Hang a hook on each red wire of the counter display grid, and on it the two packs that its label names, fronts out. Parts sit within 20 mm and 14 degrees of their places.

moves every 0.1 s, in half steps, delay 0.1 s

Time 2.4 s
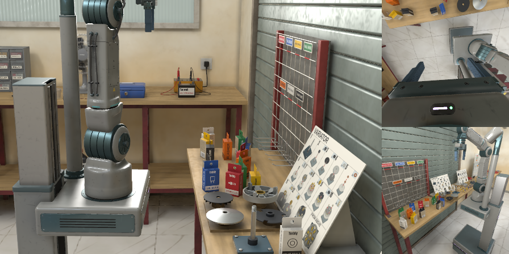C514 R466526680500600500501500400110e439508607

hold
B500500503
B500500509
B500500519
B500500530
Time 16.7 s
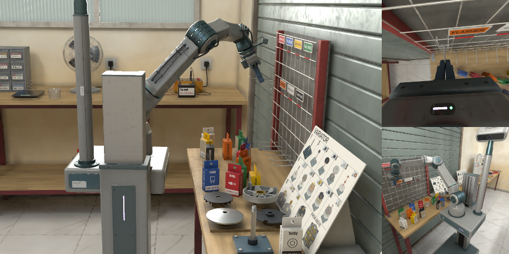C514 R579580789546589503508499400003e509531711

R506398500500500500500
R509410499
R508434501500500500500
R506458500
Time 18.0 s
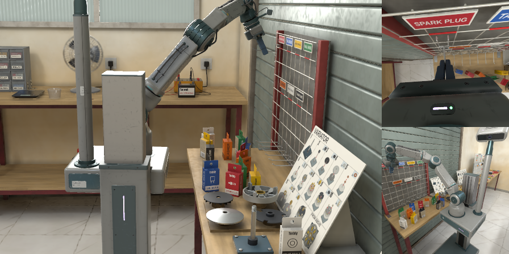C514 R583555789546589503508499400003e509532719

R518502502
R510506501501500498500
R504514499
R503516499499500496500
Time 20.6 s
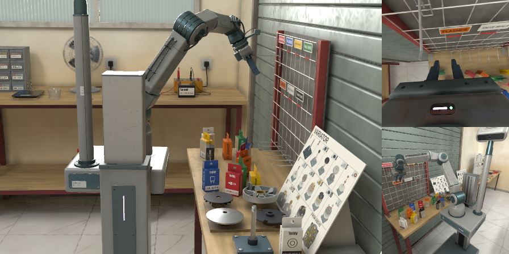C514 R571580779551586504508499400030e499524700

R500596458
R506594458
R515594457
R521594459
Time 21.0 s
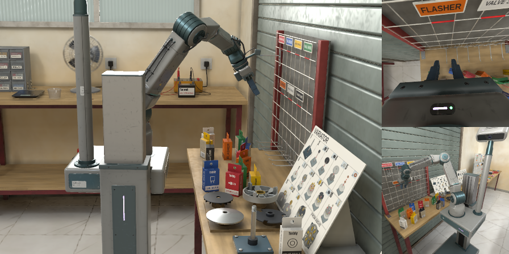C514 R572601770551586504508499400030e501526695

R523594459499502502500
R525594460
R528594461
R530590462
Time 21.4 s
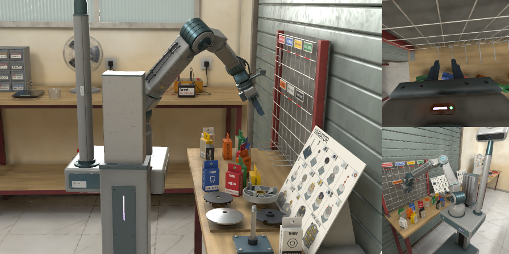C514 R578621762550586503507499400030e508531692

R530584470
R529574478
R523556489
R517536495
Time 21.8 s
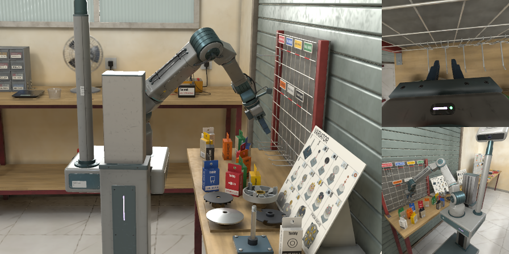C514 R584637757550586503508499400030e516539691

R508518501
hold
R500500500
hold
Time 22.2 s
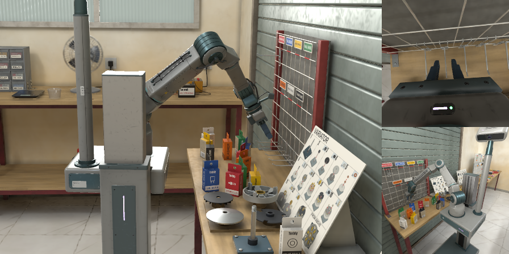C514 R585639757550586503508499400030e517541691

hold
R500500500
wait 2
R506516502
R510534501
R514550503
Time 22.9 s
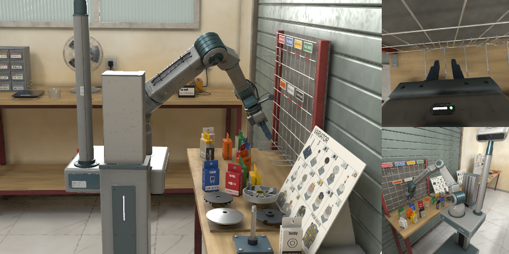C514 R586642757550586503508499400030e519543692

R512554502
R510548501
R506536500
R502518501
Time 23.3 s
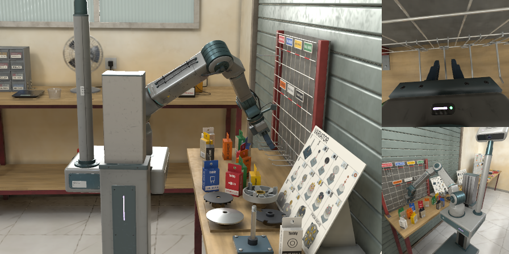C514 R588652757550586503508499400030e525550693

hold
R500500500
R500500500500500500470
hold
hold
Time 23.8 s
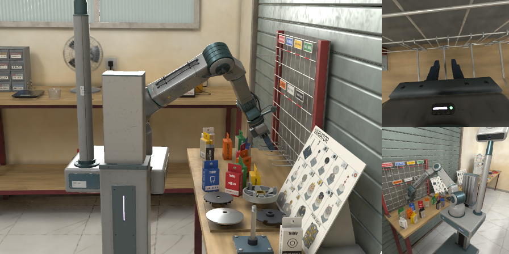C514 R588653757550586503508499400005e525550693

hold
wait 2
R500492500
R500484500
R498476499
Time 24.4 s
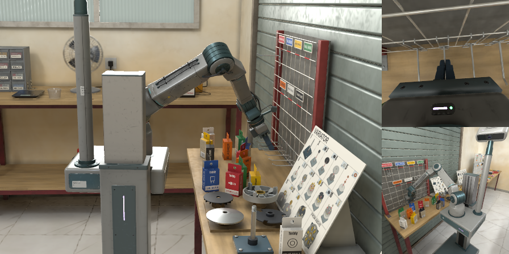C514 R588652757550586503508499400003e524549693

R496472499e485478501
R485472499
R475472498
R475458498
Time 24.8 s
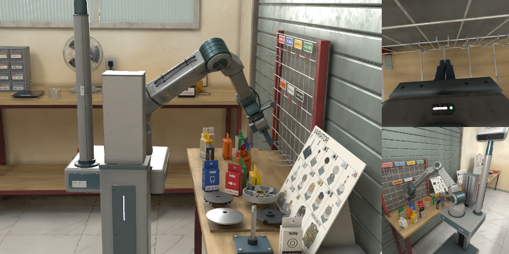C514 R586647757551586503508499400003e521544693

R480438497
R483416500
R485402499499500502500
R490392499
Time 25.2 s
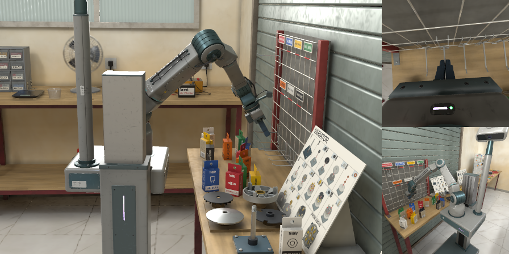C514 R582632757551586503508499400003e512535690

R494390500
R497390501499500502500
R497390501499500504500
R498392499
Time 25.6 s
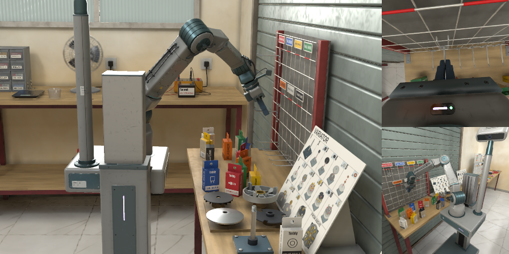C514 R581609757549587503508499400003e502528688

R500392500501500503500
R502390501501500503500
R502390501499500504500
R504392501
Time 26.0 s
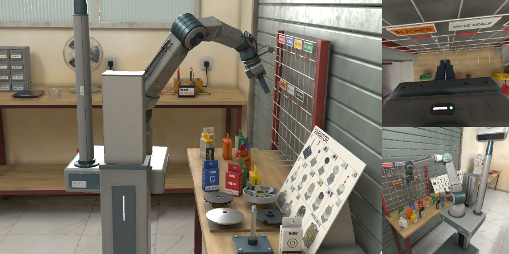C514 R581586757547588503508499400003e497524688

R504392501499500502500
R506400500
R508410501
R508434501
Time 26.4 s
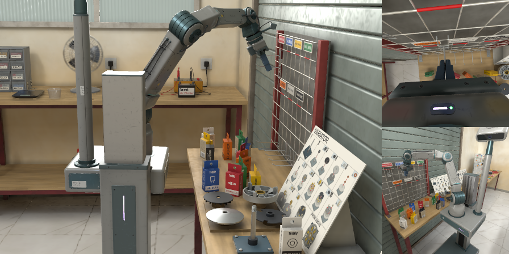C514 R582563757546589503508499400003e496523691

R506456500
R504478499
R502490501
hold
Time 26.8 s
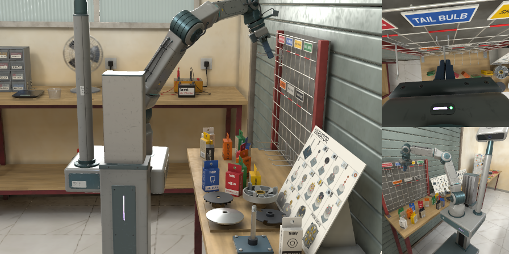C514 R583555757546589503508499400003e497523693

hold
hold
R513500500
R523500502
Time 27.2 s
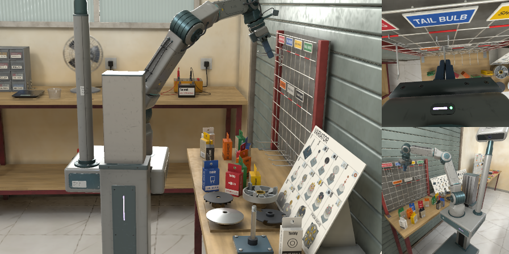C514 R583555757546589502508499400003e498524694

R525502502
R521502501
R510506501501500498500
R504514499501500496500
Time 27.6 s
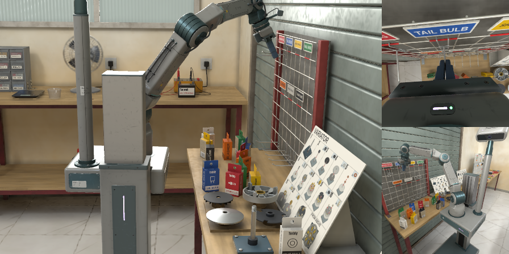C514 R588556757546589503508499400003e501526695

R503518499502500494500
R503518499500500494500
R502514501500500494500
R502510501
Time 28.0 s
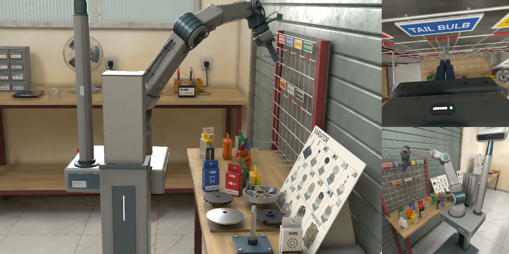C514 R588559757550587503508499400003e499525693

R500504500501500498500
hold
hold
R500500500500500500527
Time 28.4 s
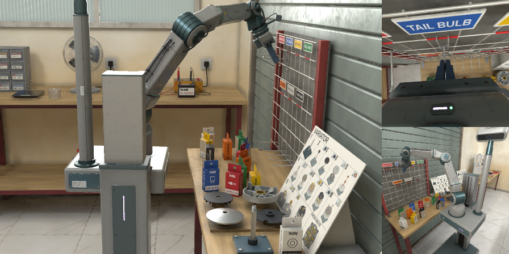C514 R588560757551586503507499400003e499525693

hold
hold
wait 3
R487496500
R473494499
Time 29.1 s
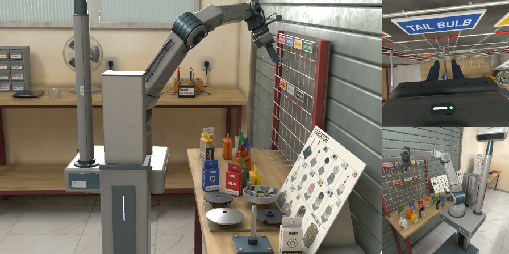C514 R588560757551586503507499400030e498524692

R458496494
R453508488
R453534482
R457560477
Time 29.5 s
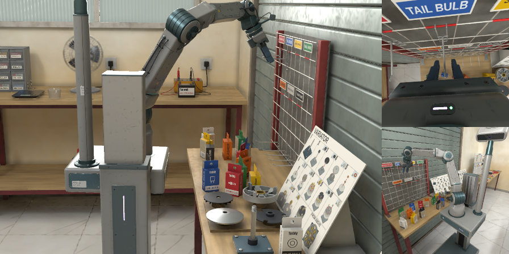C514 R580561755551586503508499400030e490520689

R465580467e466494465
R473590461e475498464
R481596457e482502468
R487596457e488502473
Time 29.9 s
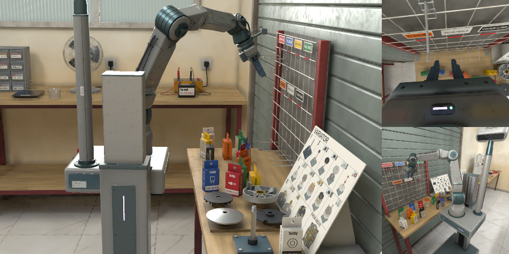C514 R573578748551586503508499400030e483519682

R494596458e498506476
R501596456e507510479
R509596456e517514483
R515596458e526518486
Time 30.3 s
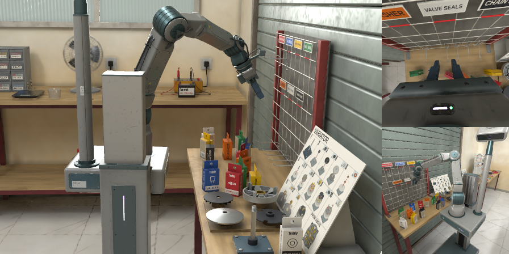C514 R572599739551586503508499400030e484521677

R520596460e536522487
R525594460e545528486
R532590463e552536484
R540588465
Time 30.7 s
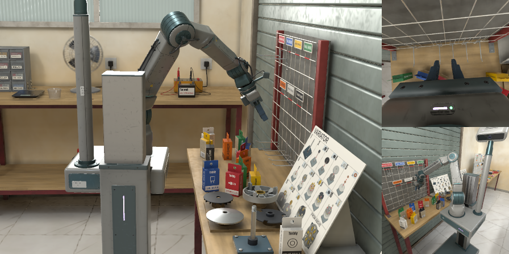C514 R577619731550586503508499400030e494527674

R542582472
R539572480
R529554489
R519536494
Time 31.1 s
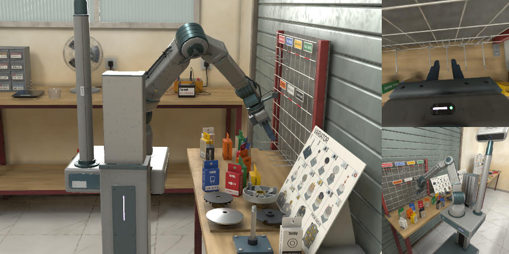C514 R585636725550586503508500400030e505536672

R509518499
R504506499
hold
hold
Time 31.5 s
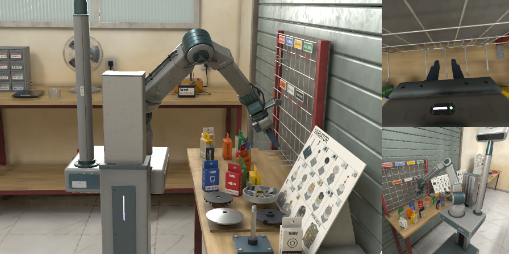C514 R587639725550586503508499400030e507538672

hold
R504516501
R510534501
R514550503
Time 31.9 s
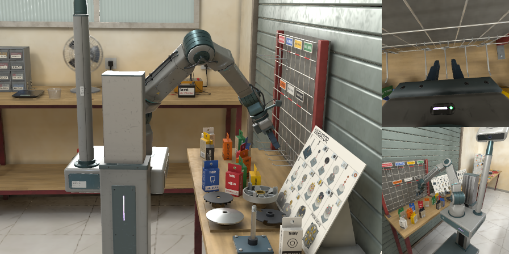C514 R588643725550586503508499400030e509540672

R512554502
R508546501
R506534500
R504518499
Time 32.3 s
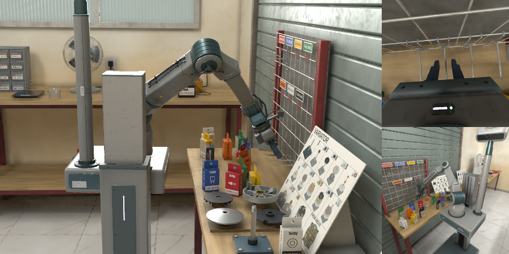C514 R590652725550586503508499400030e515547672

hold
hold
R498500499500500500470
hold
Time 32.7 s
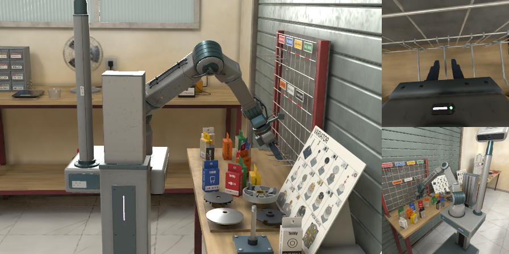C514 R590653725550586503508499400022e516547671

hold
hold
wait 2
R500492500
R500484500
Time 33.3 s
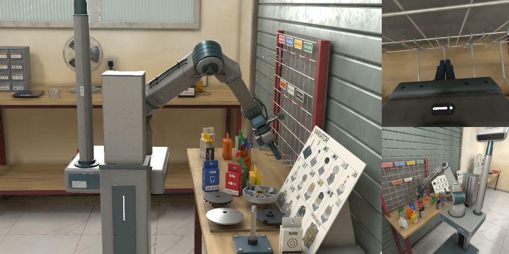C514 R590653725550586503508499400003e515547671

R497476501
R496472501
R485472499
R477472498e473468505
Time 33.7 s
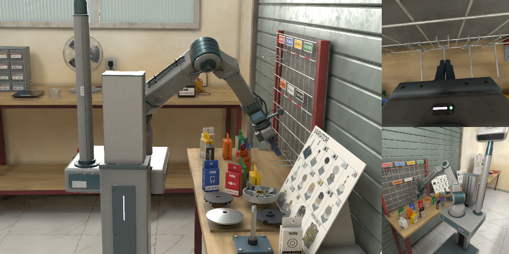C514 R589647725550586503508499400003e512543671

R477456498501500492500
R482438498502500484500
R488414498499500474500
R492398497496500469500
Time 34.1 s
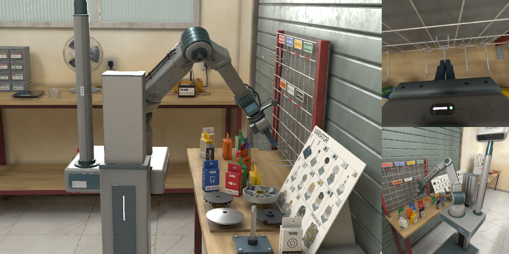C514 R585634725560580503508499400003e502533673

R494398498490502486500e438450514
R494406494485502507500e455468508
R496406494481502523500e470480506
R493400495477504530500e485486512
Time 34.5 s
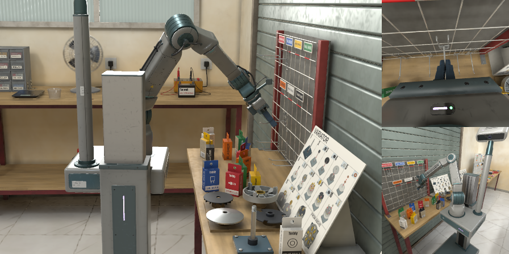C514 R584614723560580495507489401003e491525675

R490396499479502529500
R492394497483502524500
R497392497494502517500
R499390502509502512500
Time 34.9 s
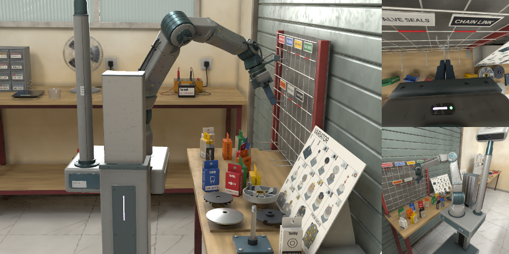C514 R582591723545588485508479403003e489523677

R503392503520500505500
R505392504527500501500
R507396505525500496500
R509404503517500493500
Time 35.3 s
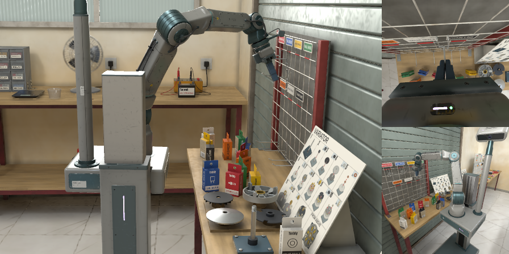C514 R583568724543590500508496400003e486522674

R509424503508500494500
R508446503503502497500
R506470500e508502503
R502486501e507504498
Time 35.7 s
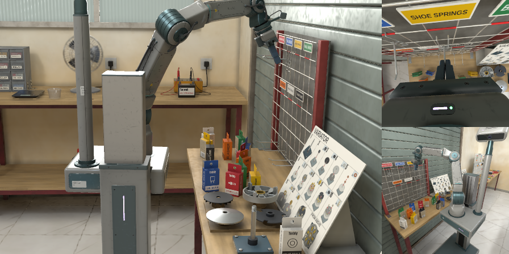C514 R585556724546589503507499400003e486522676

Re503502499
hold
hold
hold
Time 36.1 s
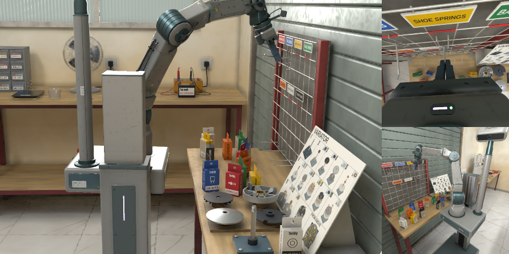C514 R585555724546589503507499400003e486522675

R503500499
R512500502
R521500505
R524502504
R518502502
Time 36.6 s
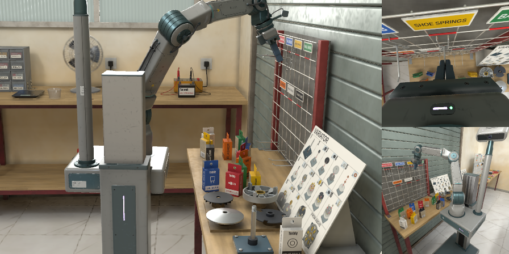C514 R588555725546589503507499400003e490524677

R511506500501500498500
R504514499501498496500
R502518501500498494500
R502518501500500494500
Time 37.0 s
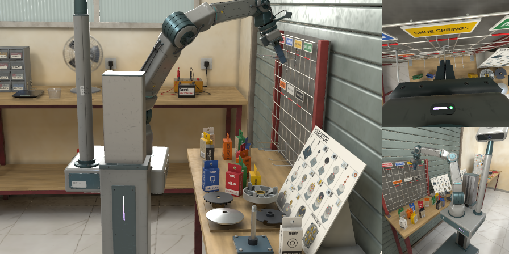C514 R590558725547588503508499400003e490524676

R502514501499500496500
R500512500501500498500
R501504498501500496500
hold
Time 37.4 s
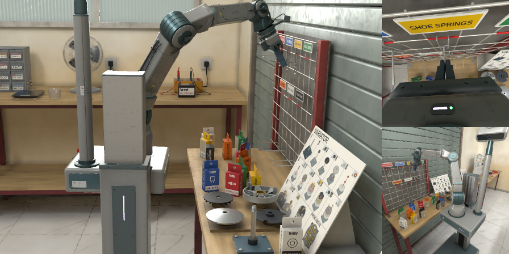C514 R590560725550586504508499400003e489524675

hold
R500502500500500500527
hold
R500500500
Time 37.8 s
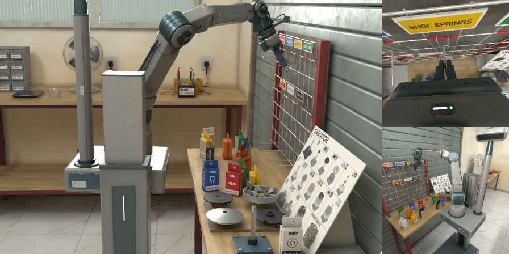C514 R590560725551586504508500400030e489524675

hold
hold
hold
R485496499
R471494498
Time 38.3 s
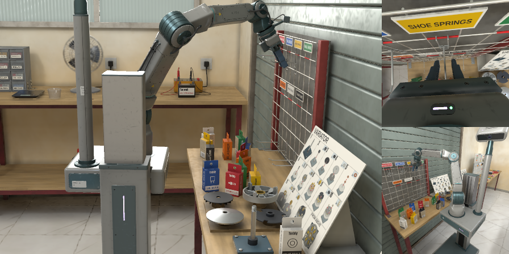C514 R590560725551586504508500400030e488523674

R456498493
R450512485
R452542473
R458570464
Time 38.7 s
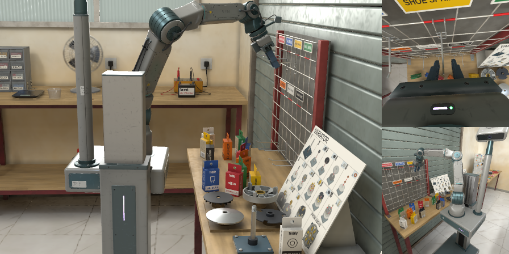C514 R580563722551586504508499400030e478520671

R468590457e465506462
R480600453e480512461
R494606451499500502500e492514470
R504606453e498502495
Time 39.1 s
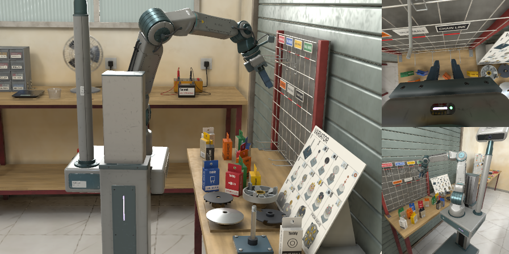C514 R575584712551586504508500400030e472522663

R510604455e508502501
R516604455500502500500e522512491
R522606455e535518491
R526604456
